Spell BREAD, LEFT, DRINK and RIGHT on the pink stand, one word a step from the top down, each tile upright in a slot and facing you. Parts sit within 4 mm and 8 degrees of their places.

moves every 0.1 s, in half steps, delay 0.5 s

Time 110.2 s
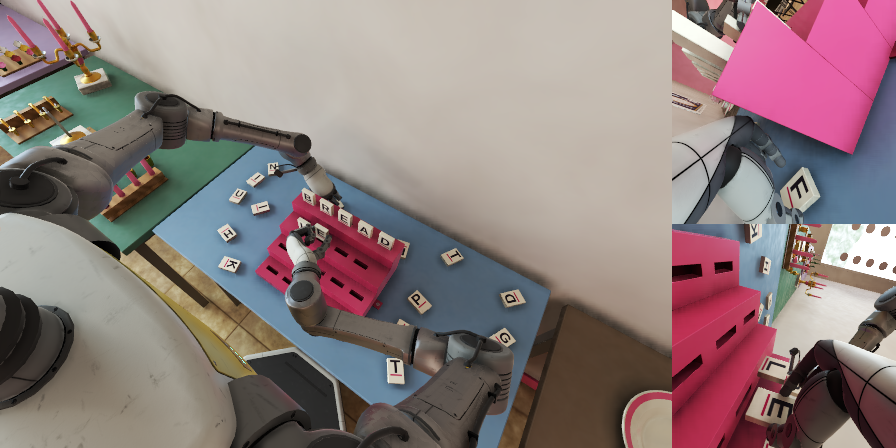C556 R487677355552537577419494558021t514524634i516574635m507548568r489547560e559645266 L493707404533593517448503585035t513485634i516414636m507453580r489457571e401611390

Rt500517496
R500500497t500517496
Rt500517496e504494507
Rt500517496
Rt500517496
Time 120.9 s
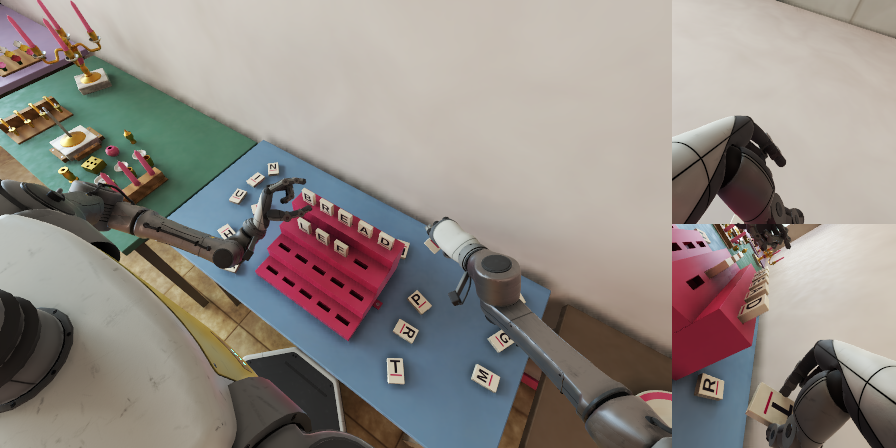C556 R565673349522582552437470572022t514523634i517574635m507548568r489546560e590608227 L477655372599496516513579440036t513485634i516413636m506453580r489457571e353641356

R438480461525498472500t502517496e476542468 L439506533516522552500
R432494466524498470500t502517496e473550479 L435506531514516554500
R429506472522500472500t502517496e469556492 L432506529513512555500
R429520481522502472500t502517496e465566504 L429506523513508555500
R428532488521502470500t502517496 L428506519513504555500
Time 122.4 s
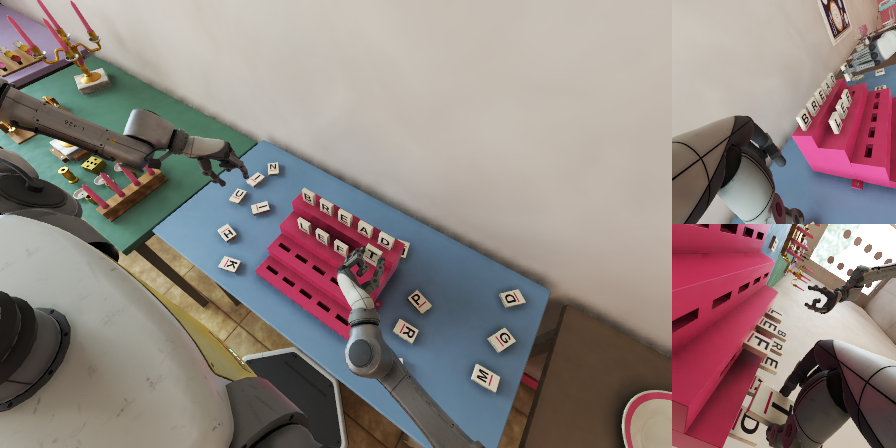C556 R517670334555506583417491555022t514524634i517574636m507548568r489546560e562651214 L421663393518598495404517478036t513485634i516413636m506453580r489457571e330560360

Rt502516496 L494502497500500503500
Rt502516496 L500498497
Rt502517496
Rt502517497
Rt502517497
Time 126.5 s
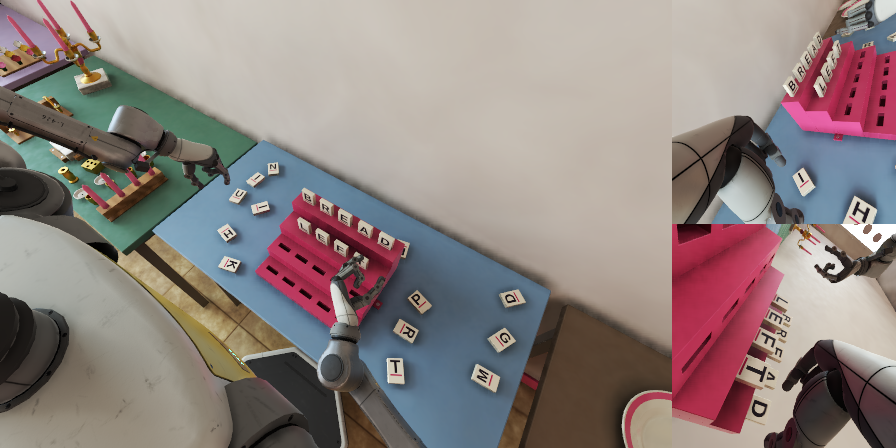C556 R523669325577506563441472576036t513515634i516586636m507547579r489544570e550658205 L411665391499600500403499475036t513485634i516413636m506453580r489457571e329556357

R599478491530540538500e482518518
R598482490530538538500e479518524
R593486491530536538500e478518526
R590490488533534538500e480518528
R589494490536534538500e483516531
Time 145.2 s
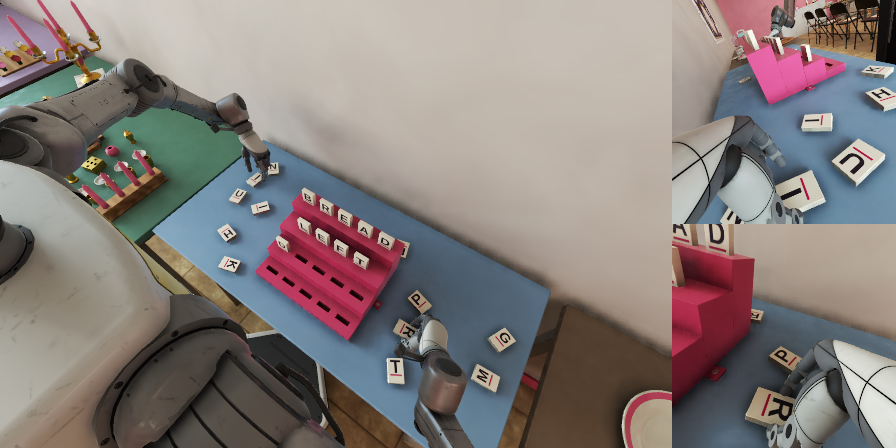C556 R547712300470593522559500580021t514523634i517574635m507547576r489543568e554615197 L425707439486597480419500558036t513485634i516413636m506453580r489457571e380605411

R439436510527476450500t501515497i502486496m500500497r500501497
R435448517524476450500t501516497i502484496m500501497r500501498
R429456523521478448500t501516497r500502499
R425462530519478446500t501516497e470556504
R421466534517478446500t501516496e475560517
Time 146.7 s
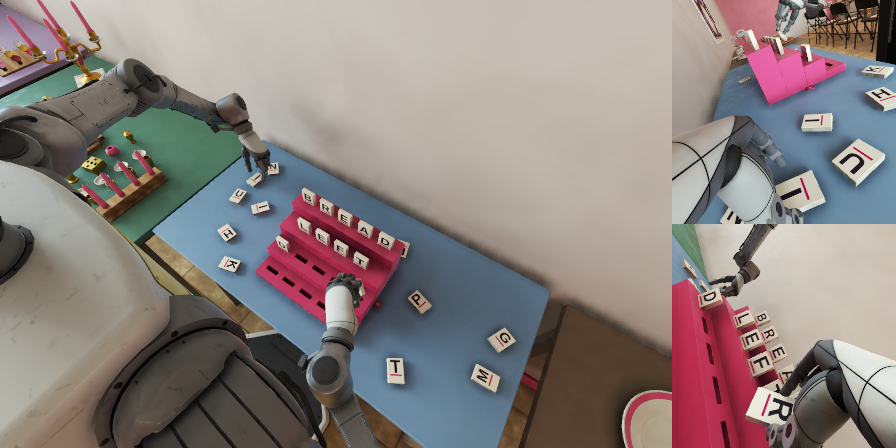C556 R507679319546566560474446580022t514524634i516574635m507549568r489547561e532642194 L425707439486597480419500558036t513485634i516413636m506453580r489457571e380605411

R427526551487470459500t501516497e498530593
R439532544487472465500t501516497e502522583
R462530530490480479500t501516497e505510561
R482526516493490490500t501516497
R494514506496496496500t501516497
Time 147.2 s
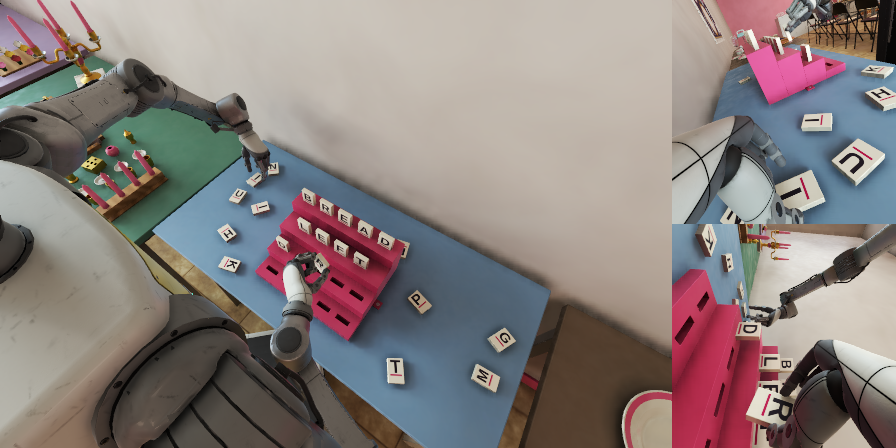C556 R485679336556545569437469571022t514524634i516574635m507549568r489547561e525659214 L424707439486597480419500558036t513485634i516413636m506453580r489457571e380605411

R500506500499498499500t501514497i502487497
Rt500508498i501492498r500500499
Rt500506499i501493499
Rt500507499r500499500
R501502496501500501500t501507499m500500501
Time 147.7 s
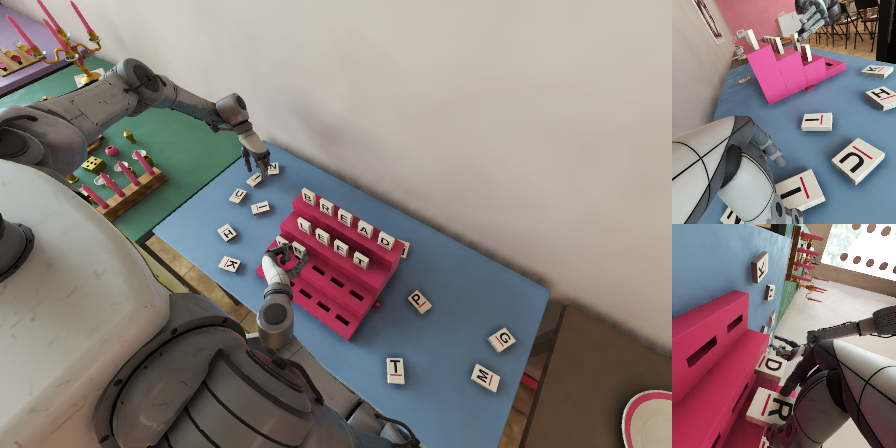C556 R471686347553537576420494559022t514524634i516574635m507549568r489547561e524665232 L424707439486597480419500558036t513485634i516413636m506453580r489457571e380605411

R501508493t501507499r500500501
R501510493501500501500
R501508496
R500508497
R500510497
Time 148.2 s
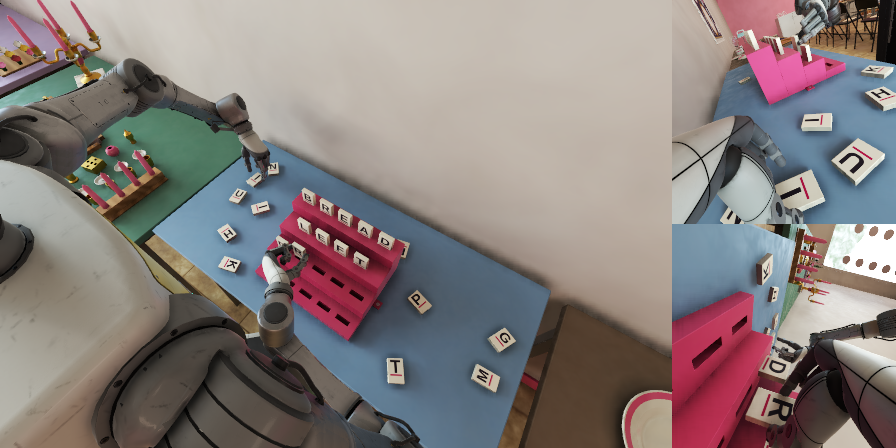C556 R471687347553537576419495558023t514523634i516575635m507549568r489546560e524665232 L424707439486597480419500558036t513485634i516413636m506453580r489457571e380605411

R500514497
R500516497
R500512497
hold
hold
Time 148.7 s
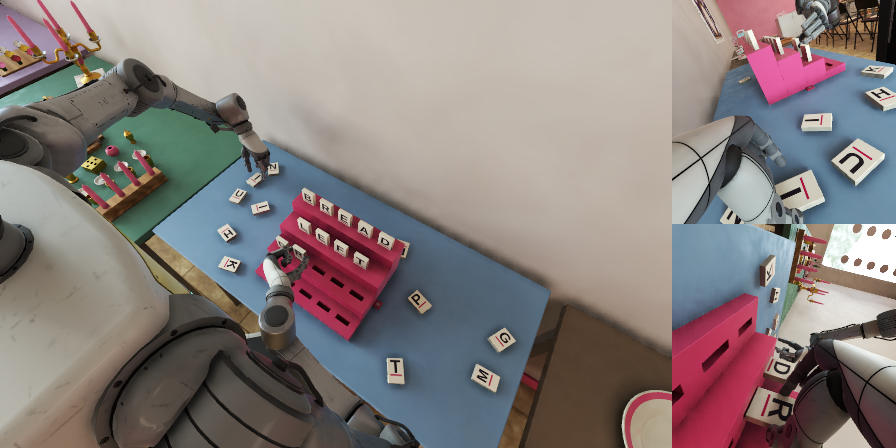C556 R471690347552537577419494558023t514523634i517575635m507549569r489546561e523665231 L424707439486597480419500558036t513485634i516413636m506453580r489457571e380605411

hold
R501500499t500504499i500497499 L499514499t501498500i500504500
R501502499t500499500i500499500 L500528500501502499500t501495500i500507500
Ri500501500 L501526499t502492500i500510500
R500500497 L501514499t502490500i500506500e507534487
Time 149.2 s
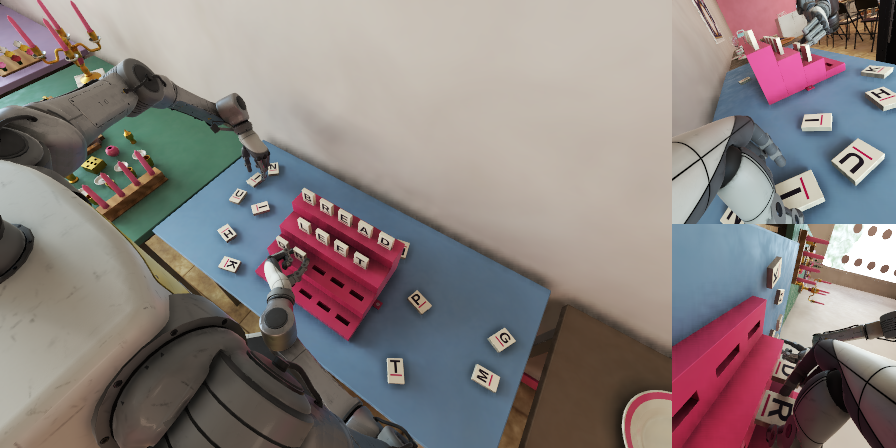C556 R471693346552537577419494558023t514523634i517575635m507549569r489546561e523665230 L424707439486597480419500558036t513485634i516413636m506453580r489457571e380605411

R497498494t500499500i500501500 L499504499t502491500i500506500e503522491
R494498489i500501500 Lt500501499i500504499
R489494483t499495500i500505500 Lt500496499i501511498m500500498r500500499
R487490476t499493500i500510500m500499505r500498505 Lt500489497i502516496m500500496r500500497
R493470473501500501500m500498508r500499506 L500492497t501485497i502517496
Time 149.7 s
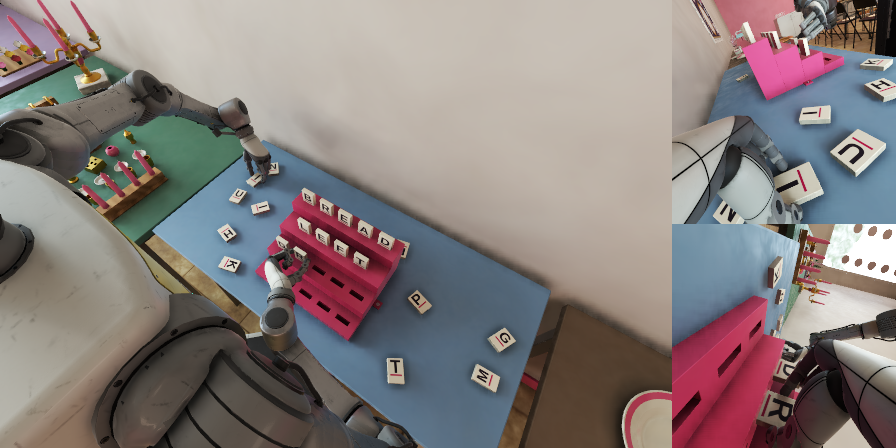C556 R471693347552537577419494558025t514521634i516576636m507549569r489546561e523665230 L425712440486597480419501559024t514477634i517422636m507453580r489457571e382612409

R506446475503500506500t500498500m500499508r500499506e523486483 L499486496t501483497i502517496m500500497r500500497
R532418484506498514500m500500506r500499505e549470487 L501474496t501486498i501514497m500500497r500500497
R558400498509496523500r500498504e572454490 L503466491501502496500t500491498i500508498m500500497r500500497
R578398515510494527500 L510446476507506490500t500493499i500507499m500500497r500499497
R586404526510492530500 L515428459513512482500t501492498i501508498m500500497r500499497
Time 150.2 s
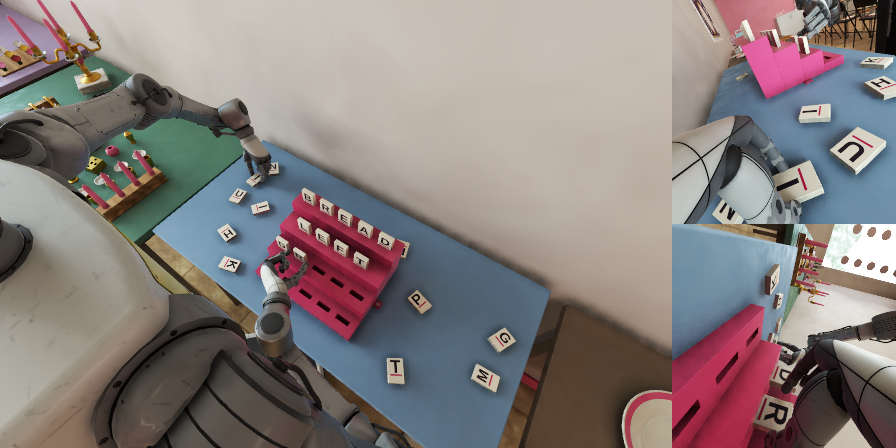C556 R469692343552537577419494558034t513516634i516584636m507548572r489545564e522665228 L424712440486597480419500559021t514477634i517426635m507453577r489456569e381612408

R592412538510490532500m500500501r500500501 L522420438518518473500t500492498m500500497r500499497
R596422545507488532500 L529424419521522465500t500490498i501510497m500500497
R604436555502484533500 L536430404522524457500t500488498i501511497m500499497r500499498
R608452562497480531500 L540436394524522453500t501486497i502513497
R611474567489476528500 L545446387525520452500t501484497i502514497r500498499
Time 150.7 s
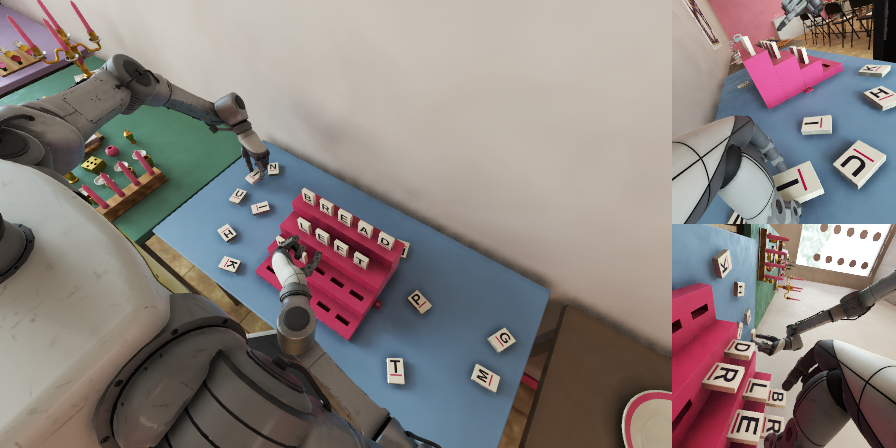C556 R484667344541542581420474554036t513515634i516586636m507547579r489543571e539653224 L426701436492599486422503563022t514477634i516425636m507453572r489456564e372597412

R611498567478472523500 L546454382525518452500t501482496i502516496
R605526562465470516500 L547460381522514452500t501483497
R595552552455472509500e568402601 L547466381521508453500t501483497
R585572536448474502500e553408609 L547470378521504453500t501483497
R574586519445478496500e539414612 L547474375521500456500t501483496
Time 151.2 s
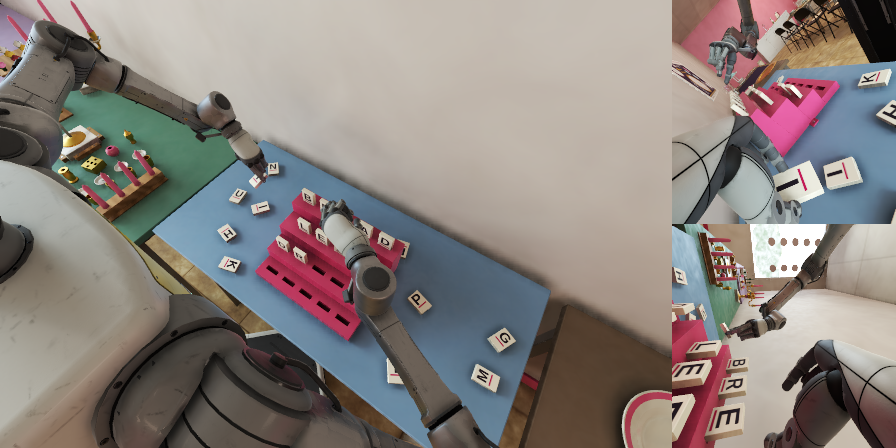C556 R507654357516550585423453543036t513515634i516586636m507547580r489543571e551640225 L436686415523597505437511577022t514477634i517426635m507452568r489454561e353585409

R566590504443482492500e525426612 L549480374522494457500t501483496
R562594494441484489500e508444612 L553484372521490459500t501483496
R556598483439488488500 L554490374524482462500t501484496
R551602477442490485500 L559496375527476464500t500484496
R539598474452492486500 L563504377528468469500t500484496
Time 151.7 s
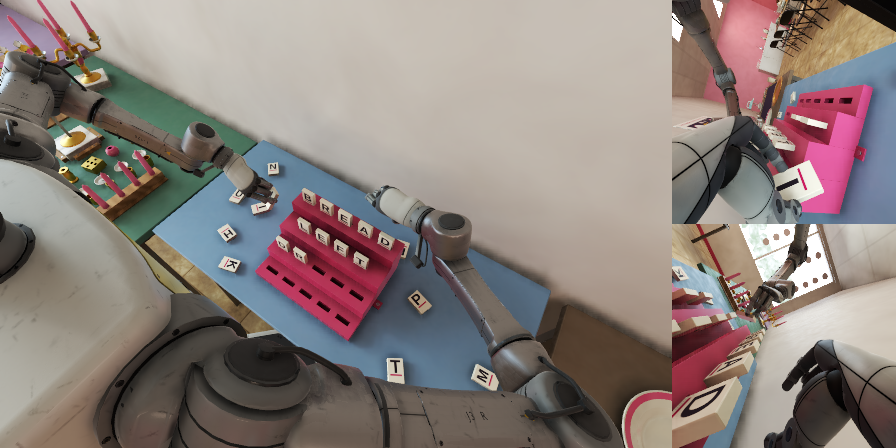C556 R533670371490581557417462540036t513515634i516586636m507547580r489543571e569615252 L452675382562575522450517585021t514476634i516426635m507452568r489453560e334601397

R527588479465494490500 L566512379528462474500t500483497e548688300
R511566486479498493500 L566526394530458481500t500483497e562662275
R503542491 L566540413528458489500t500483497e571618275
R499520496497500497500 L558556447521466496500t500483496
L545564477513478499500t500483496
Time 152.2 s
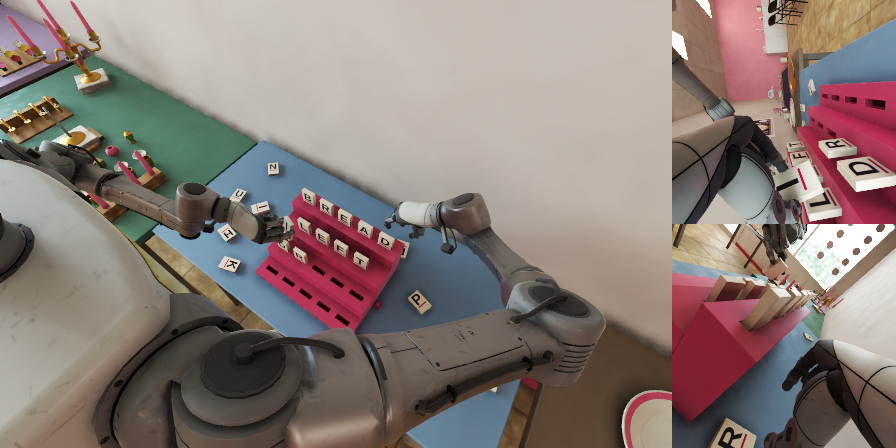C556 R548696365495599511410491542036t513515634i516586636m507547580r489543571e567608278 L468672352575545548441514579021t514476634i516426635m507452568r489453560e334645369

L525556497506490500500t500483496
L510540504t500483496
L500520503t500483496
L499506501t500489498i502512498
Lt499493499i501507499
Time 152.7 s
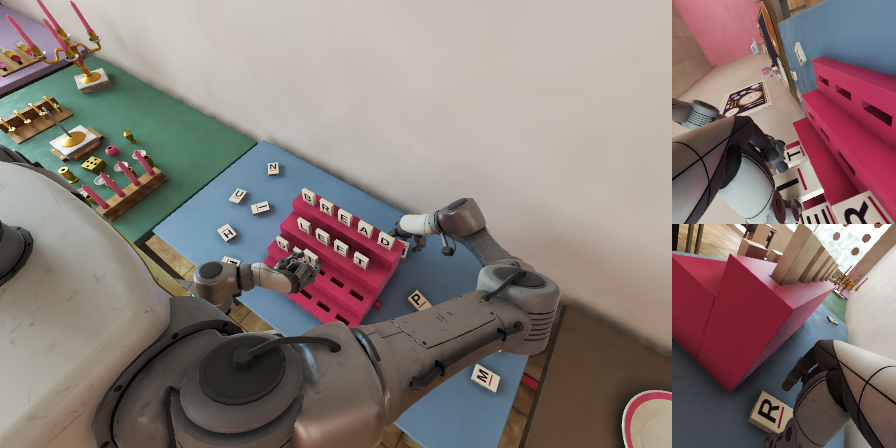C556 R550707363498600501409498542036t513515634i516586636m507547580r489543571e563613284 L483682336558525577419506559021t514476634i516426635m507452568r489453560e349672320

Lt499493499
Lt499493498r500501500
Lt499493498
Lt499493498
R494498500 L497500500t499493499
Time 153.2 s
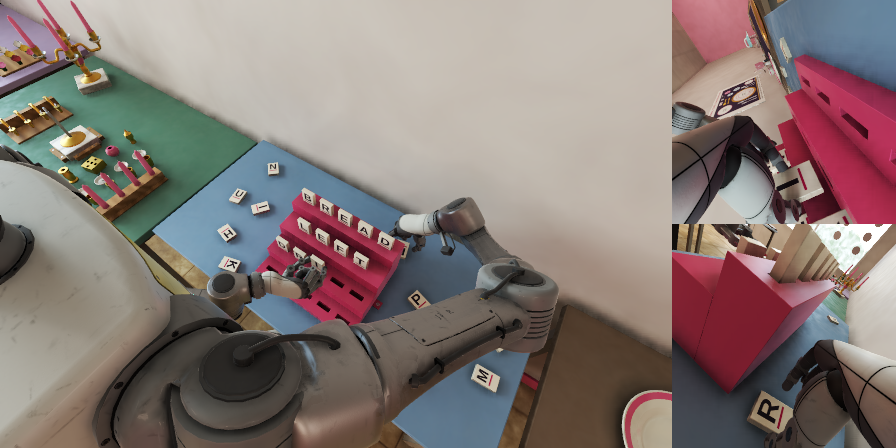C556 R550707363498600500409498541036t513515634i516586636m507547580r489543571e563613284 L485687337557524578419505558022t514476634i517425636m507452568r489453560e351672317

Lt499493499
R497498500 Lt499493499m500500501
L497498500t499492499
Lt499492499
L497500500t499492499
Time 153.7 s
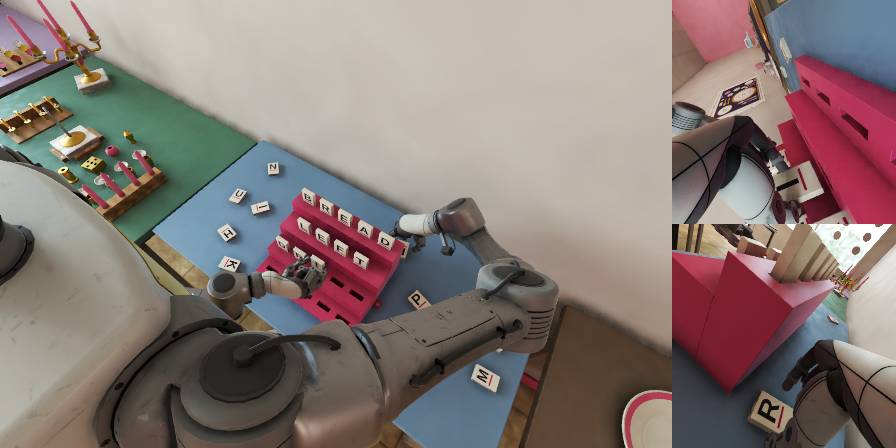C556 R549707363498600500409498542036t513515634i516586636m507547580r489543571e563613284 L485688337557524578419505558022t514477634i516425636m507452568r489454560e351672318

L497506500501500499500t499492499
L497512500t499492499r500500501
L497514500t499492499
L497516500t499492498
L497518500t499492498
L497514500t499493498
Lt499493499
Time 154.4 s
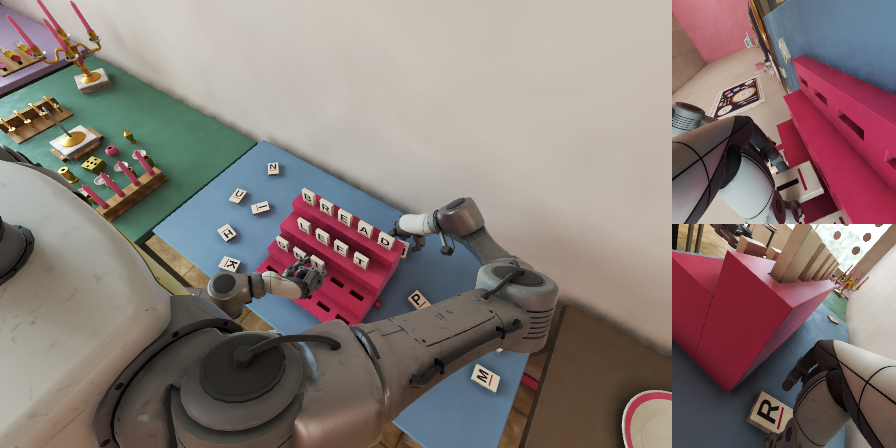C556 R549707363498600501409498542036t513515634i516586636m507547580r489543571e563613284 L485689337558524578419505558022t514477634i516425636m507452569r489454561e350672318

Lt499493499
Lt499493499
Lt499492499
L499500499t499496499i500504499
L499504499t500501500i500501500
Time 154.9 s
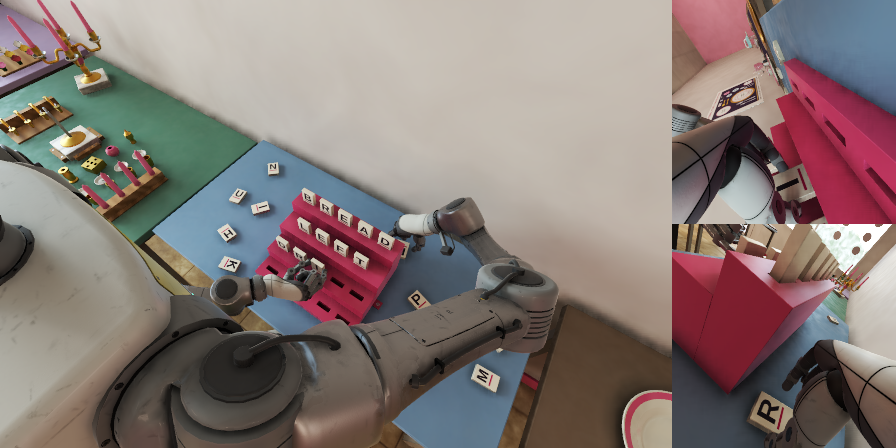C556 R549707363498600500409498542036t513515634i516586636m507547580r489543571e563613284 L485693337558524578419505558022t514477634i516425636m507452569r489454561e351672319

Li500499500
L497502500
L496500499t500501500i500499500
L494498494i500499500
L490496487t499505500i500495500
L483494480t499508500i500490500m500501505r500502505
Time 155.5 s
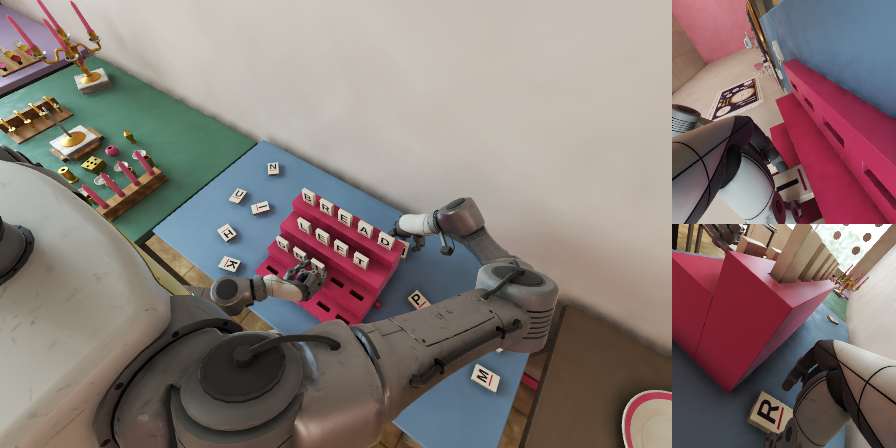C556 R549707363498600501409498542036t513515634i516586636m507547580r489543571e563613284 L485693337558524578419505558024t514478634i516425636m507452569r489454561e351672319

L473484479499500499500t499506500m500500506r500501506
L462468482496502496500t500502500m500500507r500501506
L448450505489504494500t500499500m500500506r500501505
L431436544480506492500
L425432578474506492500m500501503r500501502
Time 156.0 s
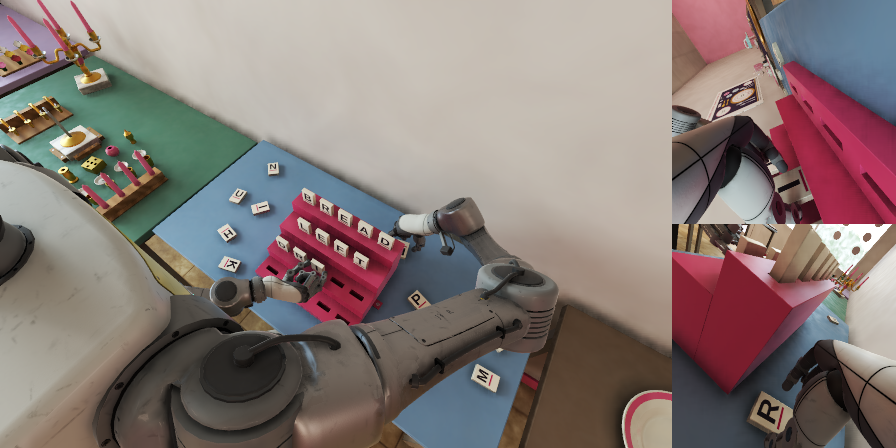C556 R549707363498600500409498542036t513515634i516586636m507547580r489543571e563613284 L484693335558524578419505558030t513482634i516420636m507452569r489454562e349672318

L428440601470506490500r500500501e424446585
L438450613469508492500m500500501e435442588
L446460621467508496500e447440582
L451468623466506500500e458438582
L455476625463504503500e468434584
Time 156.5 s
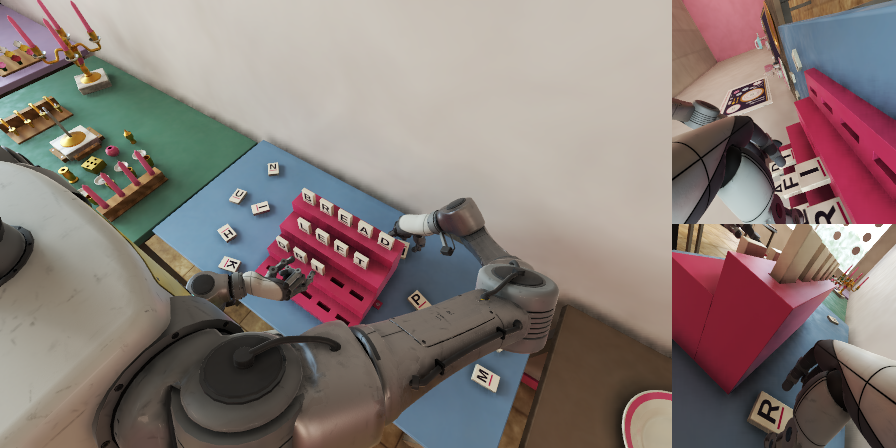C556 R549707363498600501409498542036t513515634i516586636m507547580r489543571e563613284 L473684336561528574421513560036t513485634i516414636m507453579r489456570e337667320

L460486629460502509500e479428595
L463494629460500512500e489424602
L465502632460498517500e501418607
L470510630459496521500e513414609
L474514629459494524500e526410607
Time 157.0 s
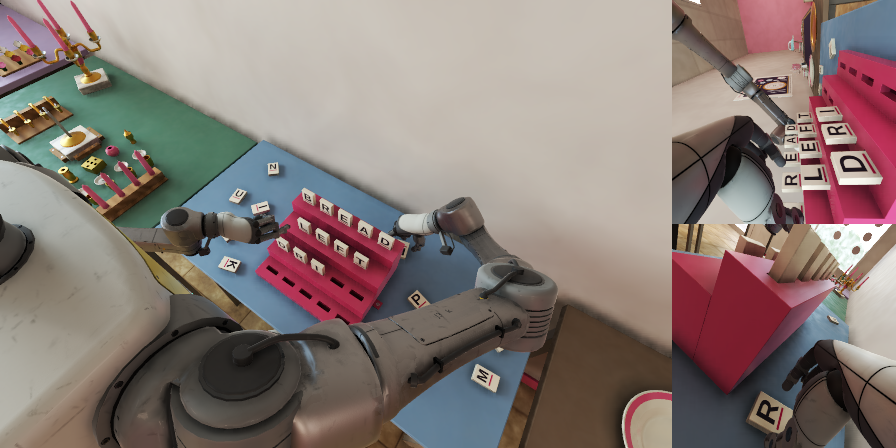C556 R549707363498600500409498541036t513515634i516586636m507547580r489543571e563613284 L457673365567546559426534558035t513485634i516413636m507453580r489456571e320651342

L475522627456490527500
L477528626455486531500
L478534622455482534500
L481538616456478536500
L485542609458474537500
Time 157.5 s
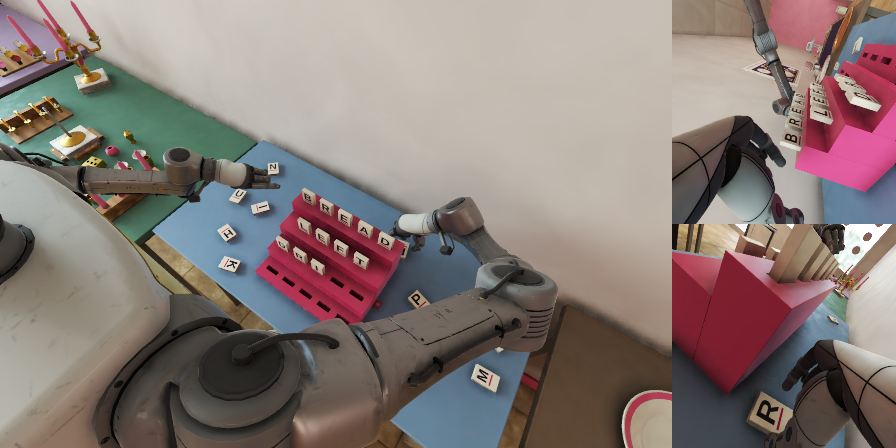C556 R549707363498600500409498542036t513515634i516586636m507547580r489543571e563613284 L446674401558574533420544541035t513485634i516413636m507453580r489456571e319626374

L489550602461472537500
L492560593462468536500
L496566578468470533500
L499570558476474527500
L502564535485482518500
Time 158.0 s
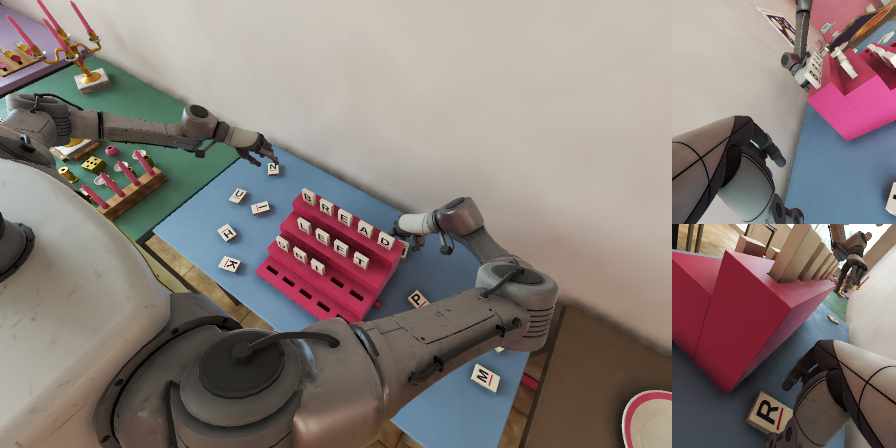C556 R549707363498600500409498542036t513515634i516586636m507547580r489543571e563613284 L440683430534594506407533515035t513485634i516413636m507453580r489456571e332610393

L501550513493490510500
L500530500
L500512494
hold
hold
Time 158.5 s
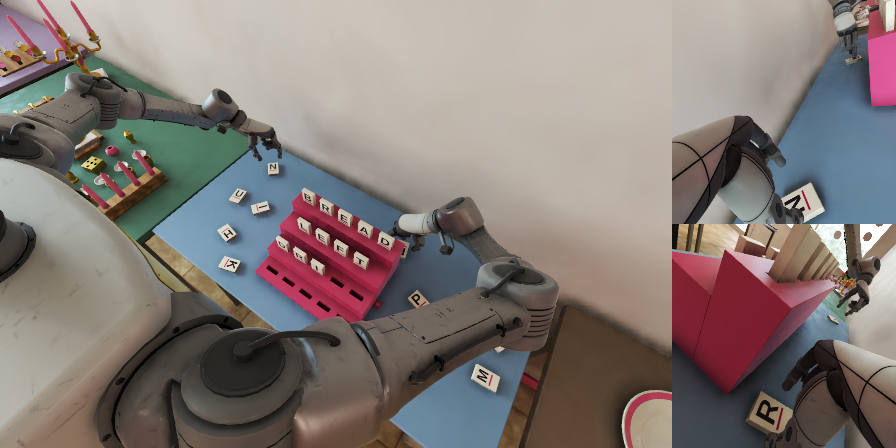C556 R549707364498600500409498542036t513515634i516586636m507547580r489543571e564612284 L437701453507597478402503482035t513485634i516413636m507453580r489456571e361612405

hold
hold
hold
hold
L501498496
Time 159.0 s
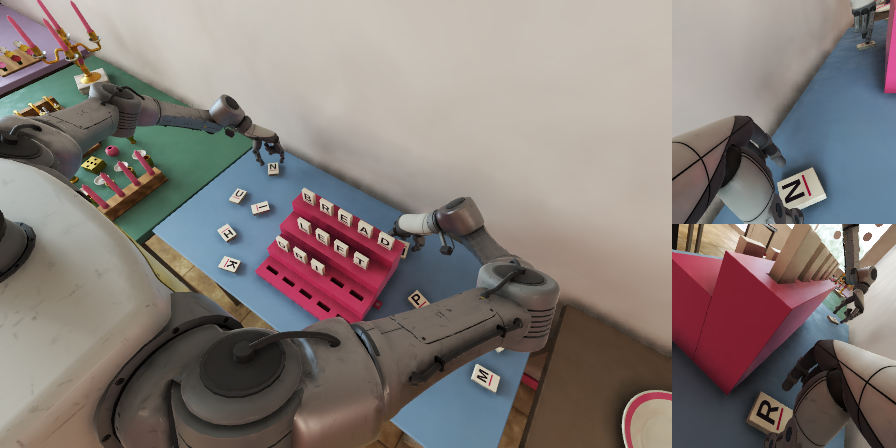C556 R549707363498600500409498542036t513515634i516586636m507547580r489543571e564612284 L437707454505597476402500479035t513485634i516413636m507453580r489456571e364615405

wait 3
L499514496t500498500i500504500
L500528494t501495500i500507500
L501528496t501491500i500510500
L503514497t501490501i500506500
L500504497t501492501i500506500
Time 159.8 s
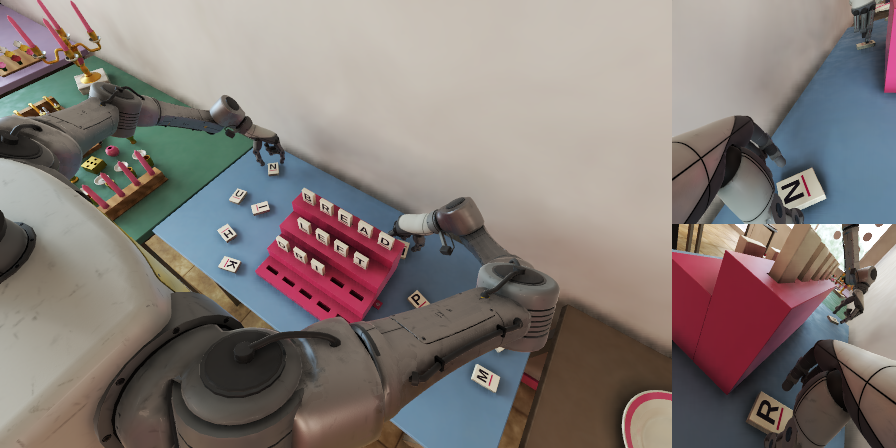C556 R549707363498600500409498542036t513515634i516586636m507547580r489543571e564612284 L437707454505597476402500479035t513485634i516413636m507453580r489456571e364615405

Lt500500499i501505499
Lt500494498i501512498m500500497r500500498
L500500497501500499500t500488496i502517495r500500497
L500492497t501487497i502514496m500500496r500500497
L499484496t501484496i502514496m500500497r500500497
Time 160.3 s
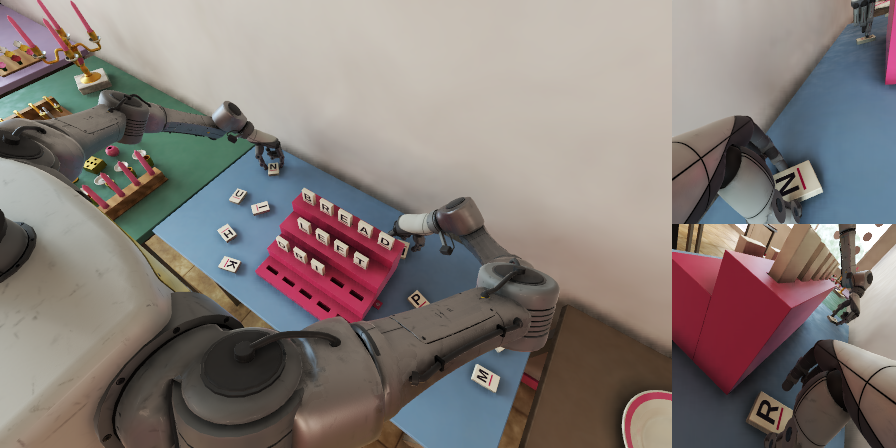C556 R549707363498600500409498541036t513515634i516586636m507547580r489543571e564612284 L437712454505597476402500479022t514476635i516422636m507453580r489456571e367620404

L500474494501502499500t501487498i501510498m500500497r500500497
L501462487501504496500t500493499i500506499m500500497r500500497
L507438465508510486500t500495499i500504499m500500497r500499497
L511416441513516476500t500495499i500505499m500500497r500499497
L515408419518520467500t501493499i501507499m500500497r500499497
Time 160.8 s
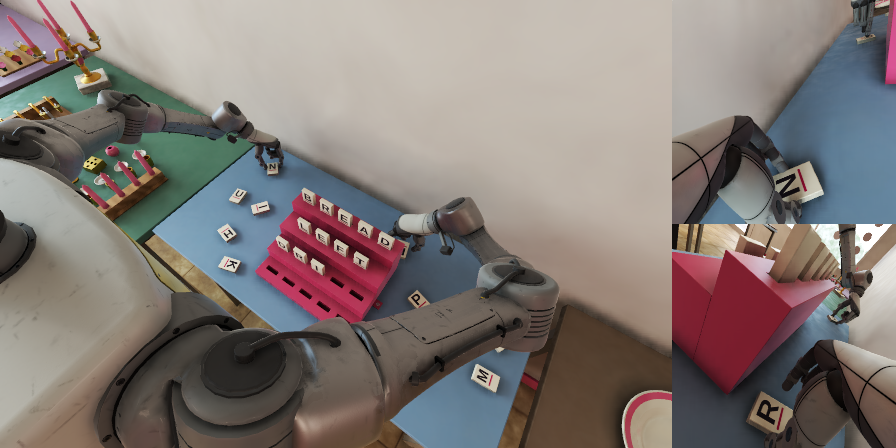C556 R549707363498600500409498542036t513515634i516586636m507547580r489543571e564613284 L437712454506597477402501479021t514477634i517426635m507453576r489456568e366619404

L519412407521522465500t501491498i501509498m500500497
L523420402522522463500t501489498i501511497m500499497r500499498
L528426401524520462500t501487498i501512497
L531430398525516460500t501486498i502513497m500499499r500499499
L532434397524514462500t501485497i502514497
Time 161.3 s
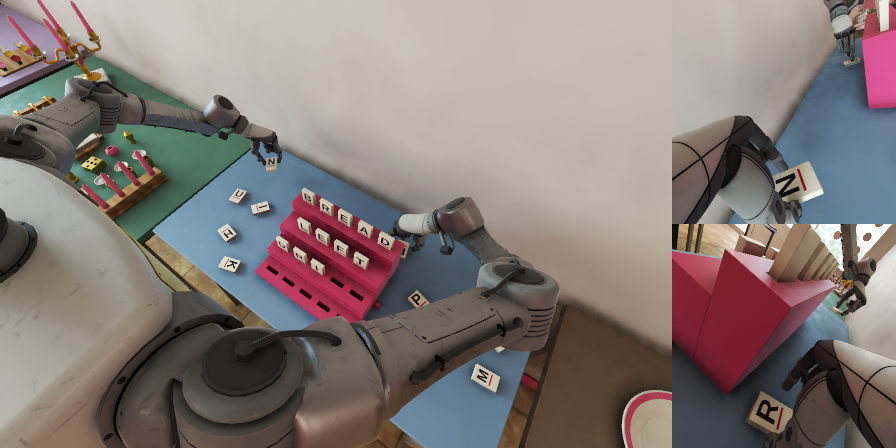C556 R549707363498600500409498541036t513515634i516586636m507547580r489543571e564612284 L440695443518597485402517491022t514477634i516425635m507453571r489455562e349610402

L535436394525514463500t501483496i502516496
L539442392528512463500t502483496
L543448391528508463500t501483497
L546452391529504464500t501483497
L547460389531502466500t501483497
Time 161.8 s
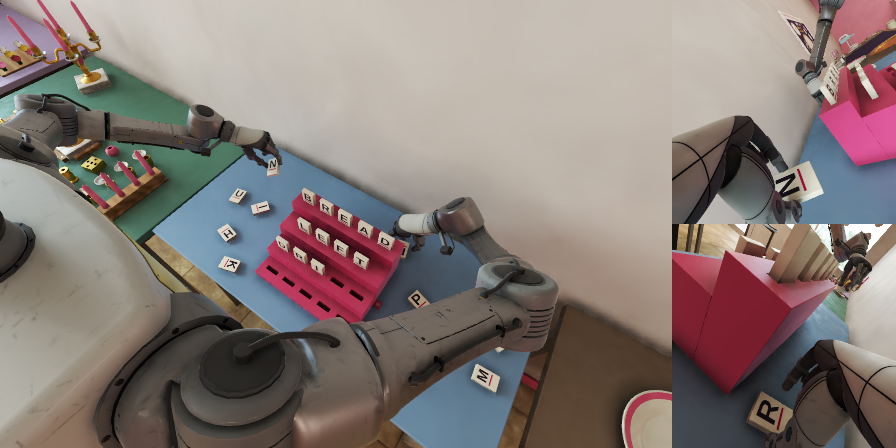C556 R549707363498600500409498542036t513515634i516586636m507547580r489543571e563613284 L448677421544590500411544511022t514477634i517426635m507452568r489454560e333613392

L550466387534500469500t501483496
L552476385535496470500t501483496
L553486384537494474500t501483496
L556496381538490481500t501483496
L556506381540488486500t501483496
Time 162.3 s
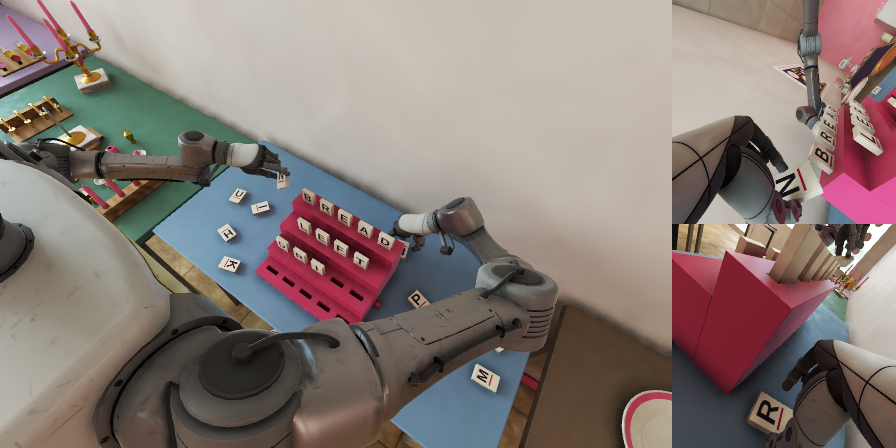C556 R549707363498600500409498542036t513515634i516586636m507547580r489543571e563613284 L461661391572567519431564534022t514476634i516426635m507452568r489454560e326636372

L556520384541486493500t501483496
L556530384544484501500t501483496e560556411
L555542388544482512500t501483496e561536461
L553554395544482518500t501483496e568528488
L549568405541484527500t501483496e575526490
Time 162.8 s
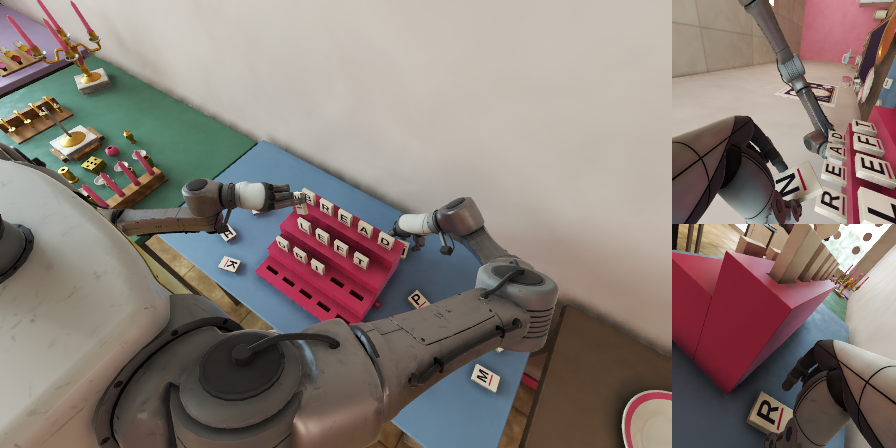C556 R549707363498600500409498542036t513515634i516586636m507547580r489543571e563613284 L476657362580541543441562552021t514476634i516426635m507452568r489454560e337662344

L546578416538486532500t501483496
L539584438531490531500t501483496
L529580462523494525500t501483496
L517562483511496517500t501483496
L507540499t501483496
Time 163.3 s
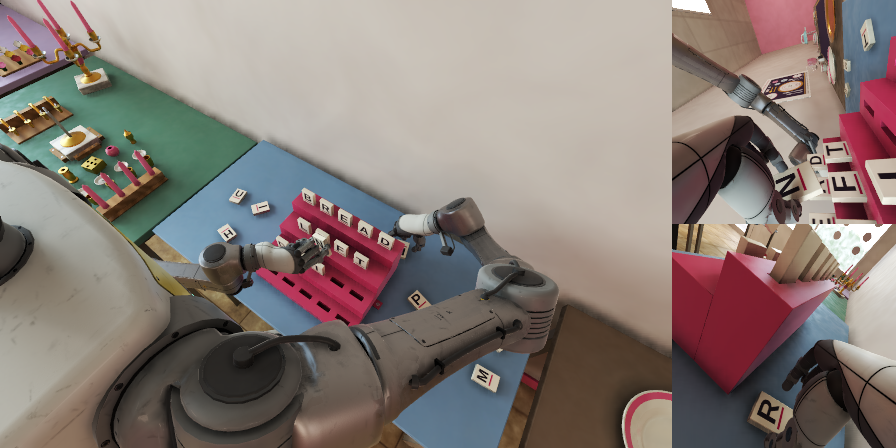C556 R549707363498600500409498542036t513515634i516586636m507547580r489543571e563613284 L491669336567526570426531560021t514476634i516426635m507452568r489454560e355673328

L500518503t501483496
L499506501t501489498i502512498
Lt500493499i501507499
Lt500494499
L497498500t500493499
